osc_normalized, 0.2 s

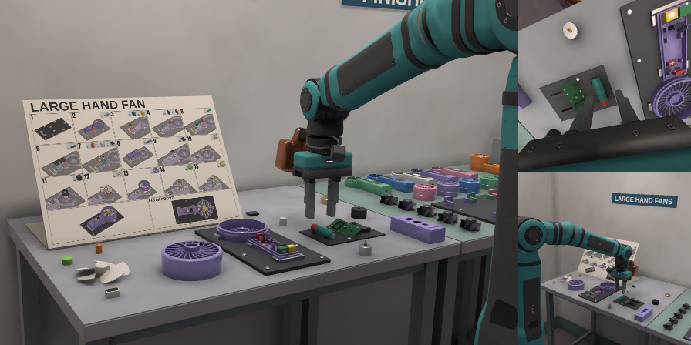R 582 122 57, 0 0 -100, -29 96 0, 39. Camera -556 429 373, 97 -15 -20, -15 -99 2

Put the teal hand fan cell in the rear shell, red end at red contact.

[0.011, -0.018, -0.037, 0.001, 0.001, 0.054, 0.29]
